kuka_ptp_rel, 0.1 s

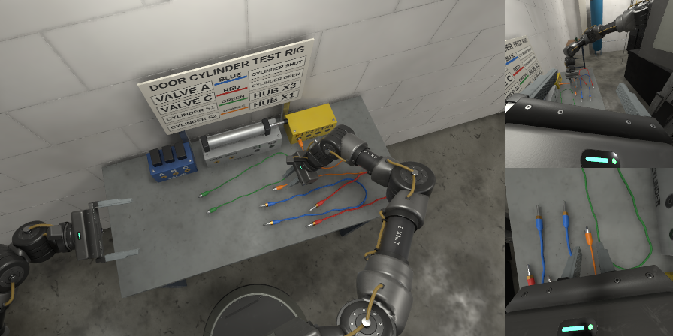R joints 63 57 -85 79 -56 17 -154, 512 -381 927, 6 51 -86, 100 -10 1, 28. L joints 64 42 -50 101 -50 46 -136, 488 94 1282, -27 -96 -10, -91 28 -30, 110. Torso joints 881. Base. Camera 231 -115 2052, 32 -14 -94, -44 -90 -1

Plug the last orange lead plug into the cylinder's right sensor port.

R: PTP_REL {A1 -0.32, A2 -0.67, A3 -0.17, A4 -0.48, A5 0.17, A6 -0.20, A7 0.09}
